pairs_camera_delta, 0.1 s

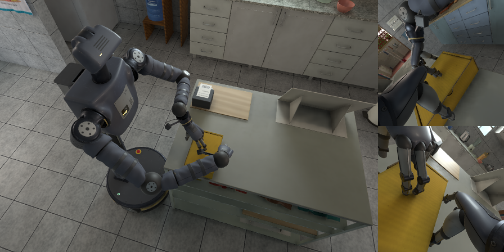R 166 173 1182, 3 57 82, 35 -77 53, 96, tips 15 -12 123, 23 106 124, 7 107 125, -10 40 66, -21 39 59. L 31 101 1201, 7 63 78, -73 -50 47, 96, tips 15 13 123, 23 -99 126, 6 -107 125, -10 -40 66, -21 -39 59. Base. Camera 2002, 1 -56 -83

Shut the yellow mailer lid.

R: position x=+0 y=+0 z=+0 thumb thumb_x=+1 thumb_y=+0 thumb_z=+0 index index_x=+0 index_y=-1 index_z=+0 middle middle_x=+0 middle_y=+0 middle_z=+0 ring ring_x=+0 ring_y=+0 ring_z=+1 little little_x=+1 little_y=+0 little_z=+0 | L: position x=-1 y=+1 z=+3 rotation rx=+0.5 ry=-0.4 rz=+0.3 thumb thumb_x=+0 thumb_y=+0 thumb_z=+0 index index_x=+0 index_y=+5 index_z=+1 middle middle_x=+0 middle_y=+5 middle_z=+2 ring ring_x=+0 ring_y=+0 ring_z=+0 little little_x=+0 little_y=+0 little_z=+0 | base forward=+0 left=+0 turn_left=+0.0
